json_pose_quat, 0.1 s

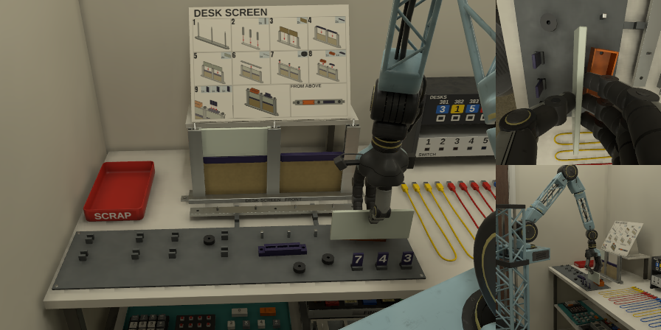R 540 -198 109, 8 -3 -100, 89 -44 9, 3, tips 0 -14 176, 30 12 178, 0 12 178, -30 12 178. Base. Camera -116 449 761, 76 -39 -52, -46 -89 -1
{"arm": {"position": [0.540, -0.198, 0.109], "rotation": [0.036, 0.849, 0.527, 0.025], "gripper": 0.003, "thumb": [0.000, -0.014, 0.176], "index": [0.030, 0.012, 0.178], "middle": [0.000, 0.012, 0.178], "ring": [-0.030, 0.012, 0.178]}, "base": [0.000, 0.000, 0.000]}

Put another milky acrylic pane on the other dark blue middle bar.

{"arm": {"position": [0.559, -0.188, 0.151], "rotation": [0.036, 0.849, 0.527, 0.024], "gripper": 0.000, "thumb": [0.000, -0.003, 0.170], "index": [0.030, 0.006, 0.176], "middle": [0.000, 0.006, 0.176], "ring": [-0.030, 0.007, 0.176]}}
